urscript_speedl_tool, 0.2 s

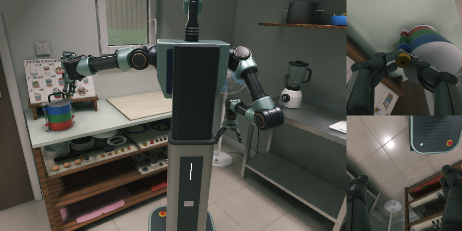R 347 671 1259, 0 100 0, -100 0 -6, 126, tips 0 -75 146, 12 74 147, -12 74 147. L -649 466 1444, -16 99 2, -11 0 -99, 23, tips 0 20 145, 12 -20 146, -12 -20 146. Base. Camera 1465, 1 38 93, 100 -3 0

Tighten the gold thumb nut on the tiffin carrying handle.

speedl(in_tool([0.000, 0.000, 0.000, 0.00, 0.00, 0.00]), a=5) # right
rq_move(0) # right
set_thumb([0.000, 0.000, 0.000]) # right
set_index([0.000, 0.000, 0.000]) # right
set_middle([0.000, 0.000, 0.000]) # right
speedl(in_tool([-0.001, 0.002, -0.004, -0.24, 0.00, -1.43]), a=5) # left
rq_move(209) # left
set_thumb([0.000, 0.000, 0.000]) # left
set_index([0.000, 0.000, 0.000]) # left
set_middle([0.000, 0.000, 0.000]) # left
set_base([0.000, 0.000, 0.00])
